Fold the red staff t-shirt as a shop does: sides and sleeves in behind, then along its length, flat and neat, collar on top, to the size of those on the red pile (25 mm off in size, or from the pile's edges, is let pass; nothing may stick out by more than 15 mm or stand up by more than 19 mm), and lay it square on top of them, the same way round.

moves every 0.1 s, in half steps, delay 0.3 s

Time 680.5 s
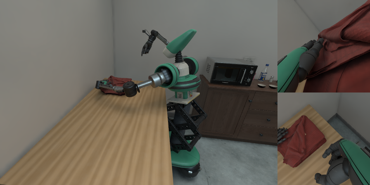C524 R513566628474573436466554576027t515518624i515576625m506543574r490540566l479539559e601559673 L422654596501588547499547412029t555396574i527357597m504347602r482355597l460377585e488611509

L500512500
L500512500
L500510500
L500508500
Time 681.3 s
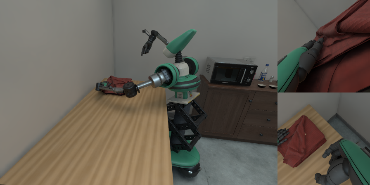C524 R513566628474573436466554576027t515518624i515576625m506543574r490540566l479539559e601559673 L422659596501588547499547412029t555396574i527357597m504347602r482355597l460377585e488613511

L501504498
L500504500
L500504500
L500504500
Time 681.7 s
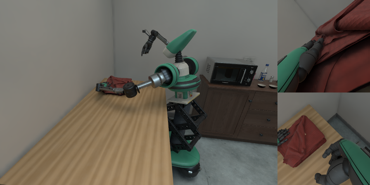C524 R513566628474573436466554576027t515518624i515576625m506543574r490540566l479539559e601559673 L422660596501588547499547412029t555396574i527357597m504347602r482355597l460377585e488614511

hold
hold
hold
hold
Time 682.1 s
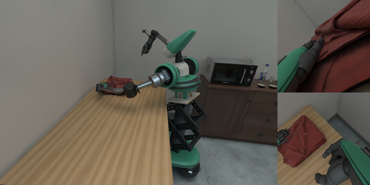C524 R513566628474573436466554576027t515518624i515576625m506543574r490540566l479539559e601559673 L422661596501588547499547412029t555396574i527357597m504347602r482355597l460377585e488614512

L500504500
L500506500
hold
L500506500i499500500
hold
L500506500
L500508500
hold
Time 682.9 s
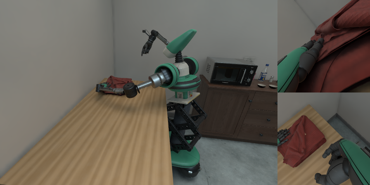C524 R513566628474573436465554576027t515518624i515576625m506543574r490540566l479539559e601559673 L422662596501588547499547412030t555396574i527357597m504347602r482355597l460377585e488615512

hold
L500508500
Lt499500501
Lt498500501
hold
Lt497499500i501500500
hold
L500500500t498499500
L500496500t498500500
L500492500499498502500t498500500
L502486501499496502500
L503480500t499500501
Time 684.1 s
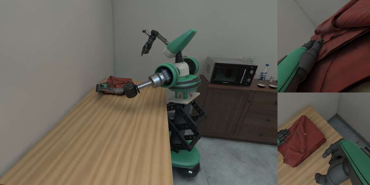C524 R513566628474573436465554576027t515518624i515576625m506543574r490540566l479539559e601559673 L422662596501588547499547412029t553395574i527356596m504346602r482355597l460377585e488615512

L503476500500496500500t502500501
L500476500500496500500t504501500
L499478502500496500500i499500500
L501480508500498500500
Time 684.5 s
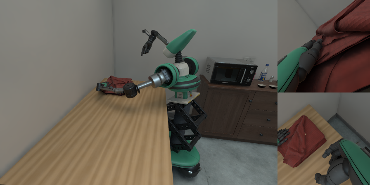C524 R513566628474573436466554576027t515518624i515576625m506543574r490540566l479539559e601559673 L423659596499589546500546411029t551395574i527356596m504347602r482355597l460377585e489613510

L501482517500498500500
L502482525
L502484531
L502486537
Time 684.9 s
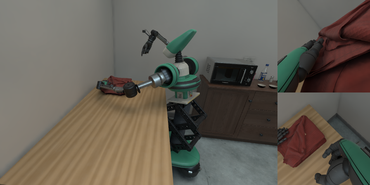C524 R513566628474573436466554576027t515518624i515576625m506543574r490540566l479539559e601559673 L422655597498589546502546411030t555396574i527356596m504347602r482355597l460377585e489612508

L502490537500502500500
L502494537
L502498537
L503500540
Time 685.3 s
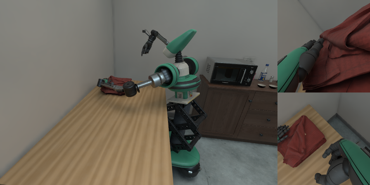C524 R513566628474573436466554576027t515518624i515576625m506543574r490540566l479539559e601559673 L423652603498589546503546411030t555396574i526356596m504347602r482355597l460377585e488611511

L503504540
L502506537
L502508531
L502508523
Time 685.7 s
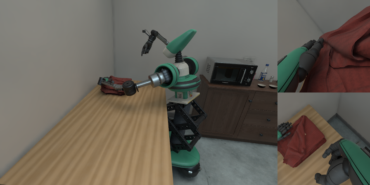C524 R513566628474573436466554576027t515518624i515576625m506543574r490540566l479539559e601559673 L423651611499589546502546411030t555396574i526356596m504347602r482355597l460377585e486612517

L502508515
L499510507
L500516503
L500520500e500502503
